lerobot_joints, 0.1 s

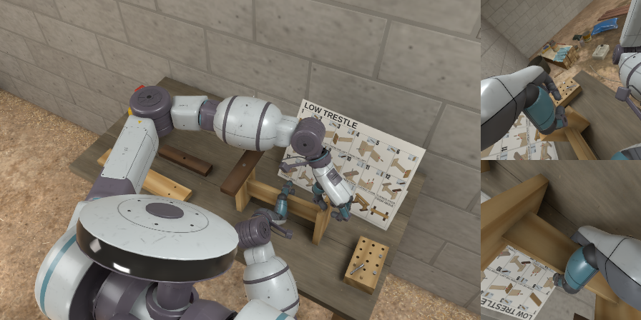R joints 40 10 -42 125 156 76 38, 675 20 99, 98 8 17, 17 2 -98, 24, tips 22 29 150, 30 81 151, 6 66 151. L joints 120 26 -90 105 107 -57 -29, 600 -142 188, 1 1 -100, 22 98 1, 5, tips 24 -40 133, 27 -78 135, 9 -54 93. Torso joints 409. Base. Camera -73 -300 1222, 53 36 -77, 51 -86 -4
{"right_j1.pos": 40.2, "right_j2.pos": 10.1, "right_j3.pos": -42.2, "right_j4.pos": 125.2, "right_j5.pos": 156.1, "right_j6.pos": 76.4, "right_j7.pos": 38.1, "right_grip.pos": 21, "right_thumb_x.pos": 21.8, "right_thumb_y.pos": 28.7, "right_thumb_z.pos": 149.6, "right_index_x.pos": 30.2, "right_index_y.pos": 80.9, "right_index_z.pos": 151.2, "right_middle_x.pos": 5.9, "right_middle_y.pos": 66.2, "right_middle_z.pos": 150.8, "left_j1.pos": 119.6, "left_j2.pos": 26.0, "left_j3.pos": -90.1, "left_j4.pos": 104.5, "left_j5.pos": 106.6, "left_j6.pos": -57.1, "left_j7.pos": -29.0, "left_grip.pos": 5, "left_thumb_x.pos": 23.9, "left_thumb_y.pos": -40.0, "left_thumb_z.pos": 133.4, "left_index_x.pos": 26.8, "left_index_y.pos": -77.5, "left_index_z.pos": 134.8, "left_middle_x.pos": 8.7, "left_middle_y.pos": -54.2, "left_middle_z.pos": 92.9, "t1.pos": 408.9, "forward.pos": 0.0, "left.pos": 0.0, "turn_left.pos": 0.0}

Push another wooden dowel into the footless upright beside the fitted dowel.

{"right_j1.pos": 40.6, "right_j2.pos": 9.7, "right_j3.pos": -42.3, "right_j4.pos": 125.3, "right_j5.pos": 156.0, "right_j6.pos": 77.5, "right_j7.pos": 37.5, "right_grip.pos": 7, "right_thumb_x.pos": 25.2, "right_thumb_y.pos": 72.7, "right_thumb_z.pos": 134.6, "right_index_x.pos": 30.4, "right_index_y.pos": 66.6, "right_index_z.pos": 148.2, "right_middle_x.pos": 6.4, "right_middle_y.pos": 58.2, "right_middle_z.pos": 147.9, "left_j1.pos": 120.1, "left_j2.pos": 26.4, "left_j3.pos": -89.2, "left_j4.pos": 104.6, "left_j5.pos": 107.8, "left_j6.pos": -57.5, "left_j7.pos": -29.3, "left_grip.pos": 10, "left_thumb_x.pos": 23.0, "left_thumb_y.pos": -33.4, "left_thumb_z.pos": 139.7, "left_index_x.pos": 26.9, "left_index_y.pos": -78.1, "left_index_z.pos": 134.8, "left_middle_x.pos": 8.8, "left_middle_y.pos": -54.3, "left_middle_z.pos": 93.1, "t1.pos": 407.3, "forward.pos": 0.1, "left.pos": 0.0, "turn_left.pos": 0.0}
